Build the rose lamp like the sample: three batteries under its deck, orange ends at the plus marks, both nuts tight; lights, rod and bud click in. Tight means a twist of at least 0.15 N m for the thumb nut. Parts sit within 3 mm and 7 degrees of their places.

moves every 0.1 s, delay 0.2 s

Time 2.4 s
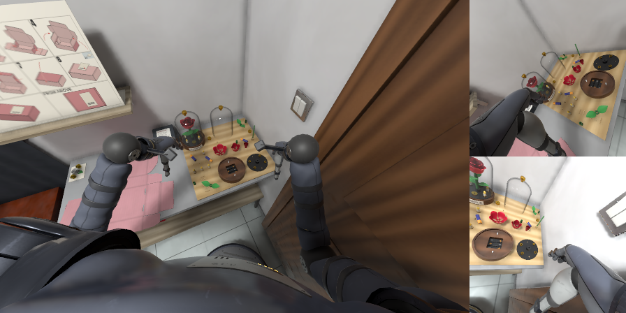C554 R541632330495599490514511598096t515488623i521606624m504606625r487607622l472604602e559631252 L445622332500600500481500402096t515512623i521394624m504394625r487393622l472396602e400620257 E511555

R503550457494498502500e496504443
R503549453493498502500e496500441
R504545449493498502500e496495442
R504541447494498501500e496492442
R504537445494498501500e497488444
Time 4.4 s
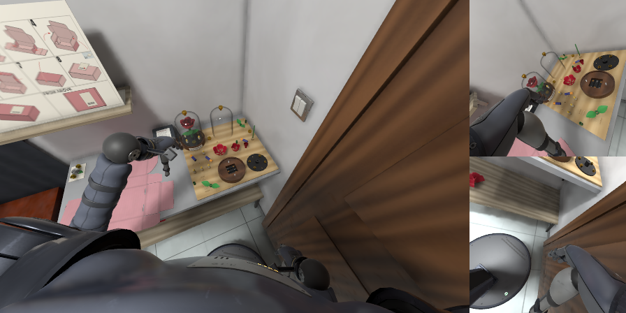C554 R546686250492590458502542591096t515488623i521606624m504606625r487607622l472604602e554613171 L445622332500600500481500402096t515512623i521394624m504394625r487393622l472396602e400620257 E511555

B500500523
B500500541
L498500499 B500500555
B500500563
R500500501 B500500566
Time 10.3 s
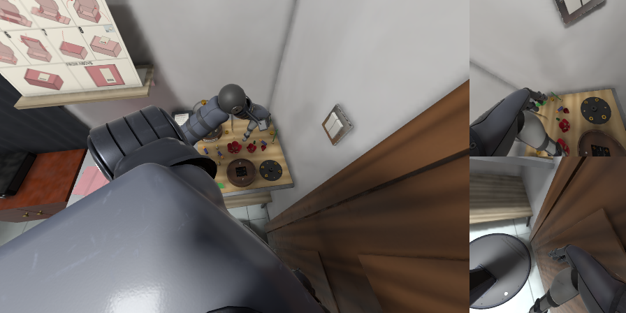C560 R547685218467590473560542568096t515488623i521606624m504606625r487607622l472604602e502612153 L523620346500600500422500437096t515512623i522395624m505394625r487422620l473412608e440618317 E551560

Lr501501488
Lr501500497l500499491
L501501501r501500498l500499496
L503505505r500500498l500499497
L506511510500499500500r500500496
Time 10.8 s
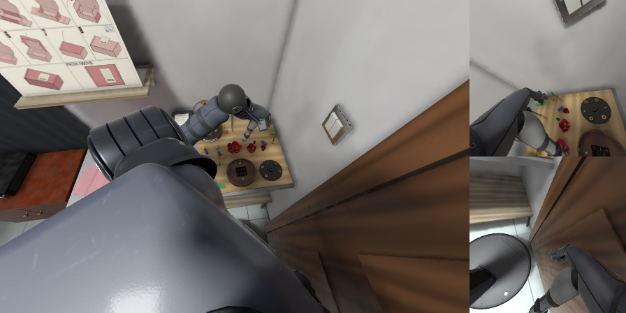C560 R547685218467590473560542568096t515488623i521606624m504606625r487607622l472604602e502612153 L523620346500600500422500437096t515512623i524395624m506394625r490460570l479462563e440618317 E551560

L510521516500498500500
L514530522500498500500r500500498
L516539526500498500500
L518545528501497500500
L518548529501497500500
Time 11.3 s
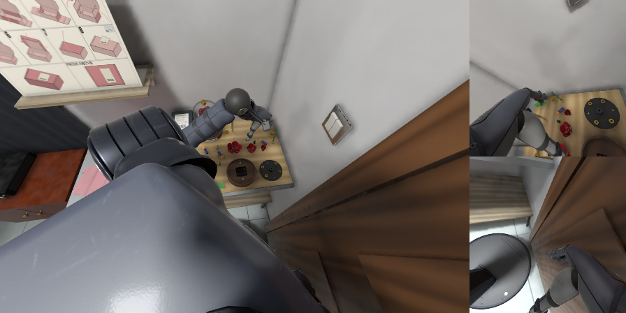C560 R547685218467590473560542568096t515488623i521606624m504606625r487607622l472604602e502612153 L527629353500600499424500435096t515512623i524395624m506394625r490460566l478461560e442620317 E551560

L518548529501497500500t500495501i500509501m500506500
L517548528501497499500t500488501i500515501m500512500
L516547526500497499500i500514500m500512500
L514542522500497500500t500487500i500511500m500512500
L511535517501498500500t500487500i500512500m500512500
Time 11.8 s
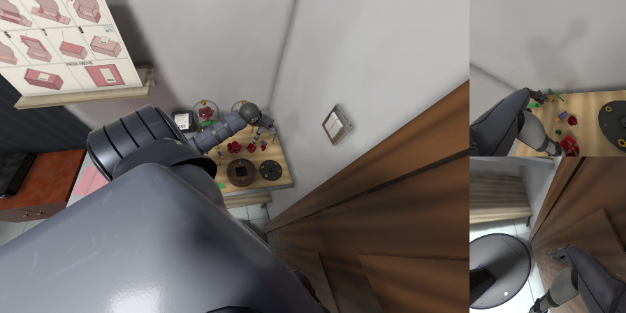C560 R547685218467590473560542568096t515488623i521606624m504606625r487607622l472604602e502612153 L537655368500600500427500431090t515507624i524404626m506400625r490460566l478461560e450623315 E551560

L507526510t500486500i500513500m500512500
L503516506501499499500t500487500i500512500m500512500
L501507502t500489500i500512500m500512500
L500502500t500490500i500511500m500512500
Lt500491500i500505500m500512500
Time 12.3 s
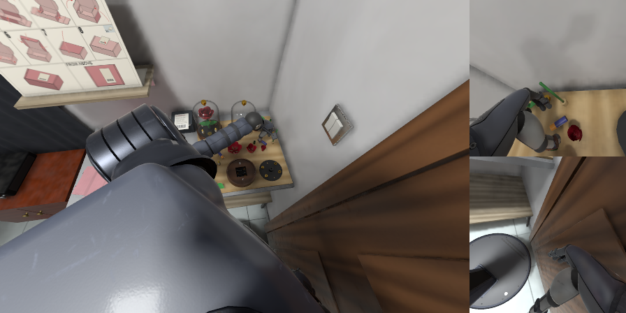C560 R547685218467590473560542568096t515488623i521606624m504606625r487607622l472604602e502612153 L542672376500600500429500429051t515487624i524423625m506419625r490460566l478461560e457625315 E551560

Lt500491500i500504500m500505500
Lt500497500m500504500
Lt500497500
Lt500496499i499503499m500504499
Lt500499500i500501500m501501500
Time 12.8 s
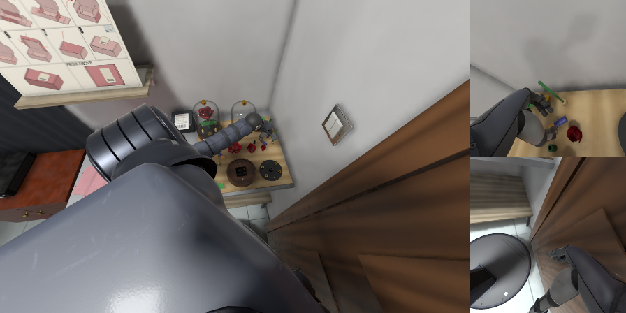C560 R547685218467590473560542568096t515488623i521606624m504606625r487607622l472604602e502612153 L542672377500600500430500429025t515474624i524434626m506433625r490460566l478461560e458625315 E551560

Lt500499500
Lm500499500
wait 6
L499505500
L499510501500500501500
L500514501
L500514501
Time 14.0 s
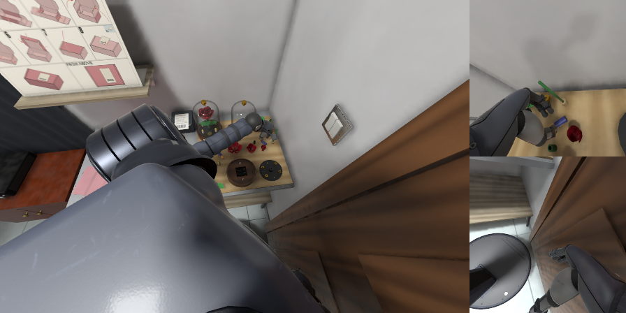C560 R547685218467590473560542568096t515488623i521606624m504606625r487607622l472604602e502612153 L542673377500600500430500429022t515472624i524435625m506434625r490460566l478461560e458625315 E551560

L500512500
L500510499
L500507499
L500504500
hold
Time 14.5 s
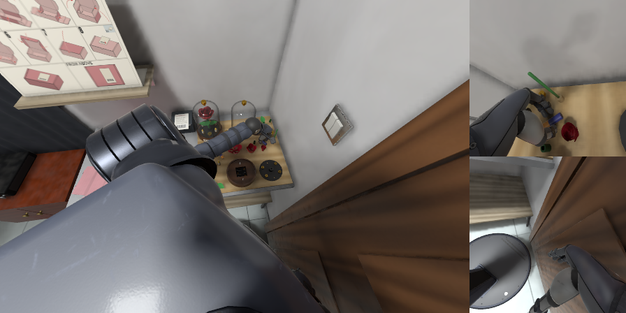C560 R547685218467590473560542568096t515488623i521606624m504606625r487607622l472604602e502612153 L542680377499600500430500429022t515472624i524435625m506434625r490460566l478461560e459625314 E551560

Li500499500
Lt500496500i500504500m500504500
Lt500495500i500505500
Lm500504500
Lt500496500i500506500m500504500
Lt500496500i500506499m500504500
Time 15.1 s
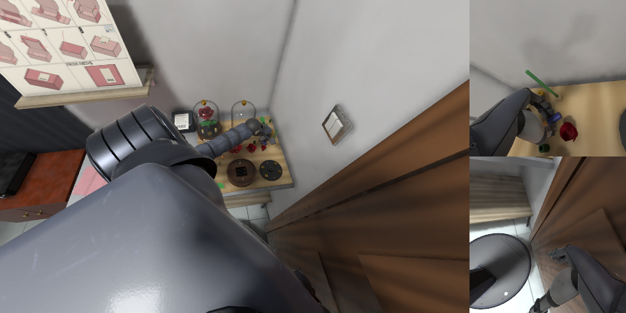C560 R547685218467590473560542568096t515488623i521606624m504606625r487607622l472604602e502612153 L542681377500600500430500429016t515468624i524438626m506438625r490460566l478461560e459626314 E551560

Lt500498500i500507499m500505500
Lt500497499i499503499m500501499
Lt501493498i499504499m500502499r500499498l500500498
Lt501488496i498505498m500503498r500500497l501500497
Lt501487496m500504498r500500497
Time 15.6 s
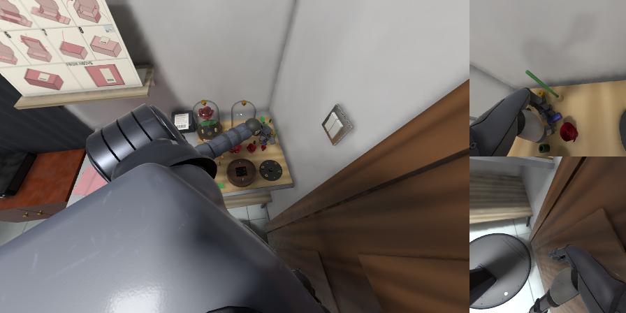C560 R547685218467590473560542568096t515488623i521606624m504606625r487607622l472604602e502612153 L542681377500600500430500429011t515467625i524442626m506441625r490460566l478461560e459626314 E551560

Li498507498m500505498r500500497l501499497
Lm500506498r500500497
Lt502489497r500500497l500500498
Lr500500497l500500498
hold
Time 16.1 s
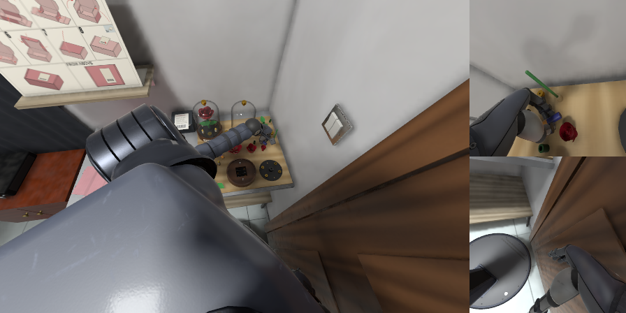C560 R547685218467590473560542568096t515488623i521606624m504606625r487607622l472604602e502612153 L542681377500600500430500429010t515466624i524441626m507441625r490460561l479460555e459626314 E551560

L499500500500501500500r500499497l500499498
L499494500500503500500
L497487500500506500500
L491479499500515500500r499499498l500499498
L482475496499524500500
L472474492499531500500
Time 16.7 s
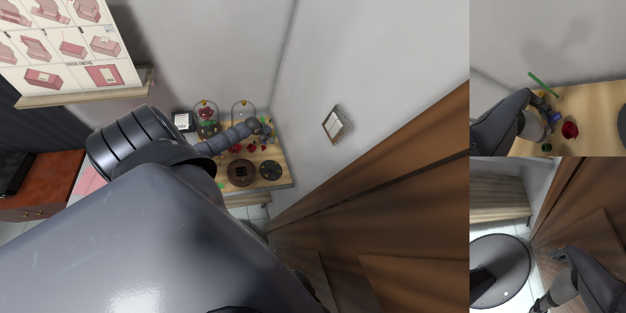C560 R547685218467590473560542568096t515488623i521606624m504606625r487607622l472604602e502612153 L541678377500600500426500432010t515466624i524442626m507441625r490459558l479459553e457624316 E551560

L465476486499536500500r500498499e453466524
L462479481499538500500e457465518
L463481476499538500500
L467485471499538500500
L470488467499538499500
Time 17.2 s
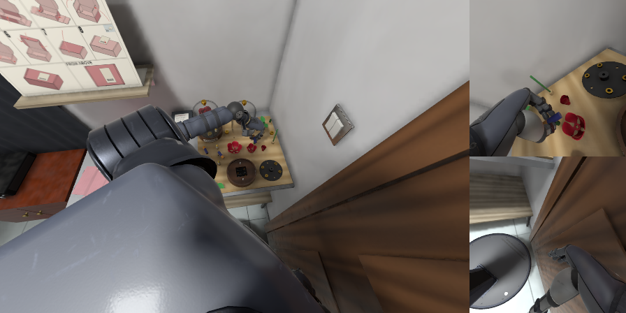C560 R547685218467590473560542568096t515488623i521606624m504606625r487607622l472604602e502612152 L526665371499600500401499484010t515466624i524442626m507441625r490457556l478459551e436609328 E551560

L474491462499538499500
L479494458499538500500
L486498455499538501500
L492502454499538500500
L498506454499538500500
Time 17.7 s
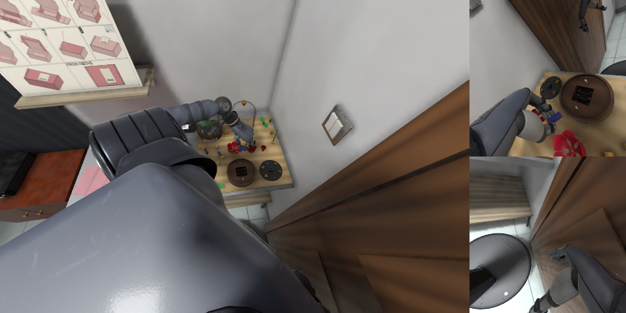C560 R547685218467590473560542568096t515488623i521606624m504606625r487607622l472604602e502612153 L511660352500600500414500552010t515466624i524442626m507441625r490457556l478459551e424596331 E551560

L502511456499537500500
L505516464499533500500
L506519474500528500500
L504519485500519500500
L502515494500511500500
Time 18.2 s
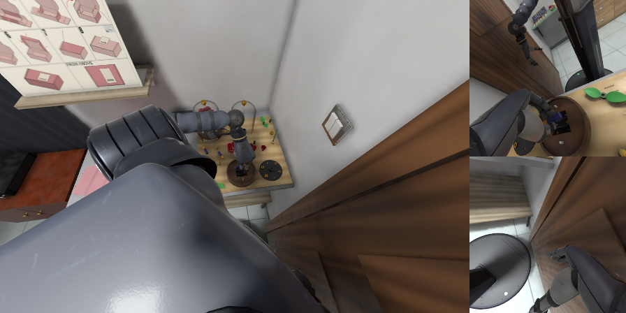C560 R547685218467590473560542568096t515488623i521606624m504606625r487607622l472604602e502612153 L509664329500600500466500594010t515466624i524442626m507441625r490457556l478459551e431601333 E551560

L501508499
L500503500
L500500500500500500500
L500500500
hold
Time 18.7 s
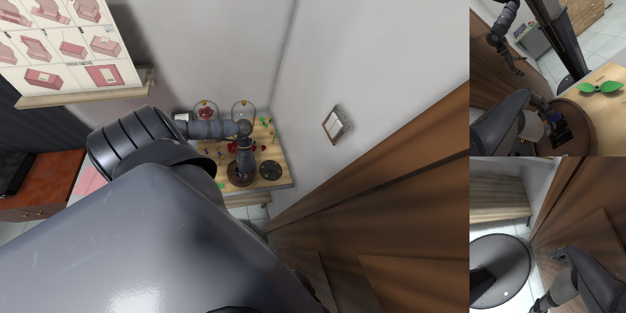C560 R547685218467590473560542568096t515488623i521606624m504606625r487607622l472604602e502612153 L510671325500600500486500599010t515466624i524442626m507441625r490457556l478459551e437606333 E551560

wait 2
L501500500500499500500
hold
L501502500
L501504500
L500505500
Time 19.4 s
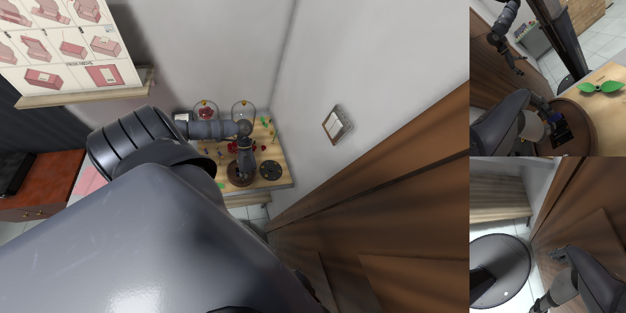C560 R547685218467590473560542568096t515488623i521606624m504606625r487607622l472604602e502612153 L511671325500600500485500599010t515466624i524442626m507441625r490457556l478459551e437606333 E551560

L500505500
L500504499
L500503499
L500502500
Li500506498m499506497
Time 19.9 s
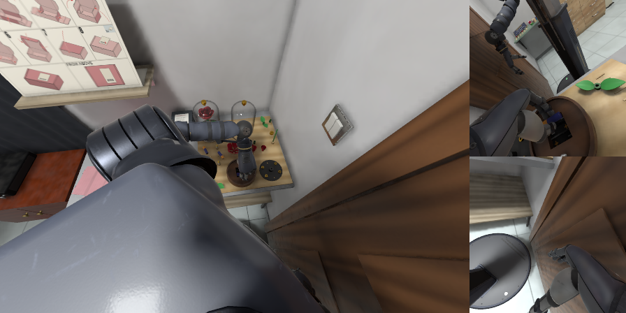C560 R547685218467590473560542568096t515488623i521606624m504606625r487607622l472604602e502612153 L511674325500600500485500599010t515466624i524442626m507441625r490457556l478459551e438607332 E551560

hold
hold
Lt501494498i499503499m500503499
Lt500499500i499500500m501500500
Lt500501500i499498500m500498500
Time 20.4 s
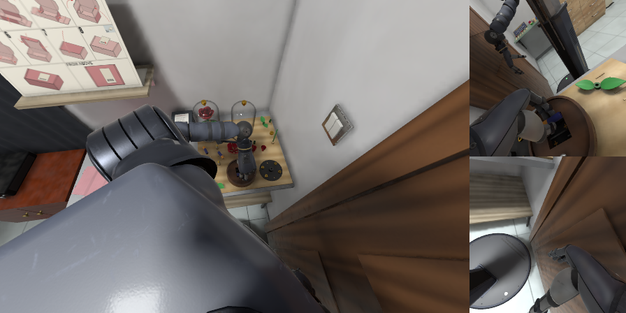C560 R547685218467590473560542568096t515488623i521606624m504606625r487607622l472604602e502612153 L511674325500600500485500599010t515466624i525442626m506441625r490457556l478459551e438607332 E551560

Lt500502500i499497500m500497500
Lt500503500i500496500m500496500
Li500495500m500497500r500501502l500501501
Li500497500r500502504l500501503
Li500499499r500503505
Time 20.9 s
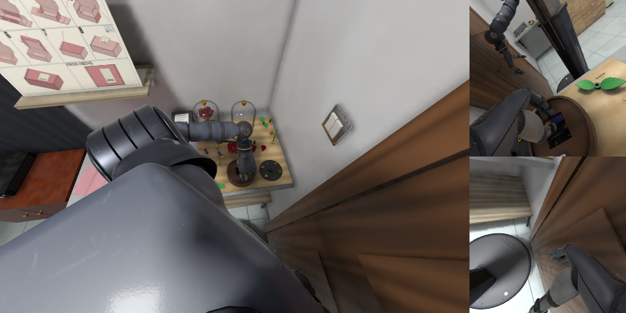C560 R547685218467590473560542568096t515488623i521606624m504606625r487607622l472604602e502612153 L511674325500600500485500599015t515468625i524438626m506438625r490457556l478459551e438607332 E551560

Li500501499r500501506l501501506
Ll500500504
Lr500500502l500500503
Lr500500502l500500502
Lr500500502
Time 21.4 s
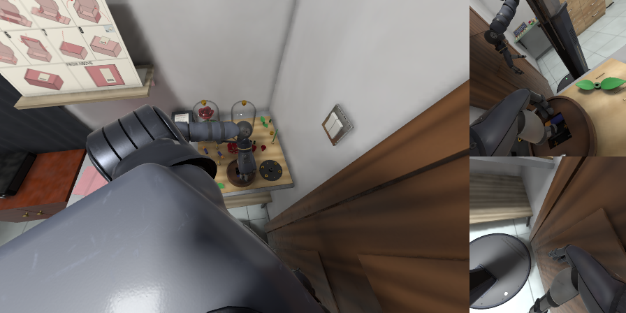C560 R547685218467590473560542568096t515488623i521606624m504606625r487607622l472604602e502612153 L511674325500600500485500599019t515470625i524436625m506436625r490459563l478460557e438607332 E551560

L500496500499499500500t500502500i500498500m500498500r500500502
L500488500r500500502
L495483503500493500500l501501501
L487484509501482500500
L478488516500473500500e462477494
L471491522500466500500
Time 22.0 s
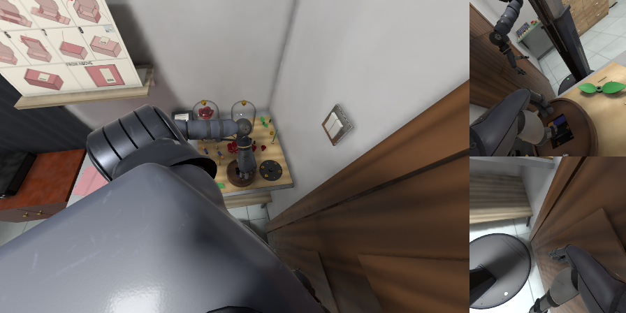C560 R547685218467590473560542568096t515488623i521606624m504606625r487607622l472604602e502612153 L510670325500600500480500598022t515472625i524435625m506435625r490459566l478460559e435605333 E551560

L467494525500463500500
L466497526500463500500e459468482
L466499526500463500500e464477473
L465500526501462501500e468485466
L465501526501462501500e473493462
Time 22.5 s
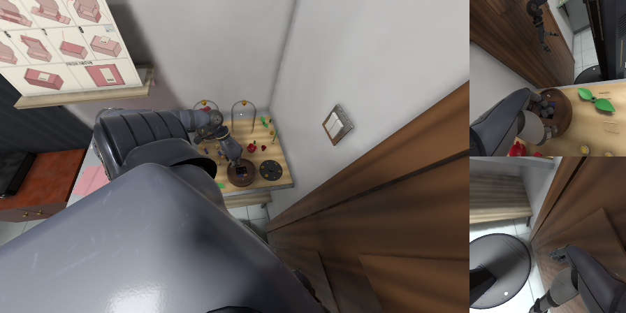C560 R547685218467590473560542568096t515488623i521606624m504606625r487607622l472604602e502612153 L495665337500600499427501568023t515472625i524435625m506435625r490460566l479461560e413589327 E551560

L465503526500463500500e479499461
L465504526500463500500e484504460
L465506525500462501500e491513456
L468508523501464501500e499522455
L473510519501469501500e505525461
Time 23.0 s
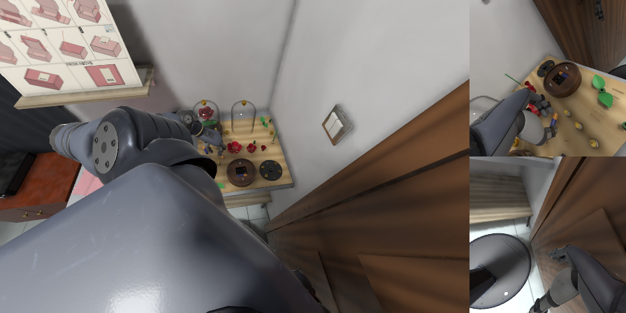C560 R547685218467590473560542568096t515488623i521606624m504606625r487607622l472604602e502612153 L476665352501600499400501503023t515472625i524435625m506435625r490460566l479461560e400585307 E551560

L481512514500476501500
L490512508500484500500
L497510503500492500500
L500505500500497501500
L500501499
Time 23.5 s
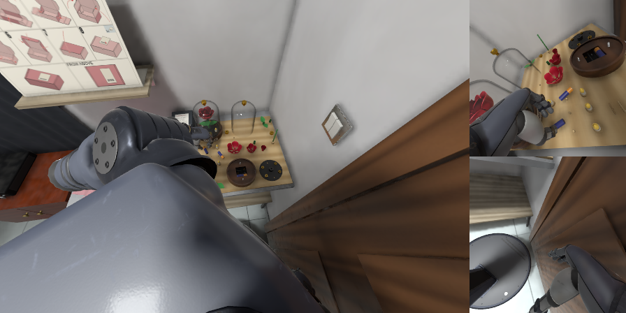C560 R547685218467590473560542568096t515488623i521606624m504606625r487607622l472604602e502612153 L463671361500600499412500453023t515472625i524435625m506435625r490460566l479461560e401595291 E551560

hold
hold
hold
hold
hold
L500505500
